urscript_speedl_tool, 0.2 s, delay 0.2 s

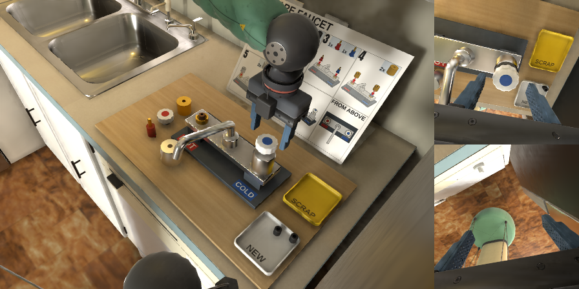R -50 594 112, 0 100 0, 53 0 -85, 110. L 124 480 450, 0 100 0, 70 0 -71, 66. Base. Camera 1575, 2 75 66, 100 -3 0

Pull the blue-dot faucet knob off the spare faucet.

speedl(in_tool([0.000, 0.000, 0.000, 0.00, 0.00, 0.00]), a=5) # right
rq_move(0) # right
speedl(in_tool([-0.008, -0.005, 0.067, 0.00, 0.00, 0.00]), a=5) # left
rq_move(101) # left
set_base([0.000, 0.000, 0.00])
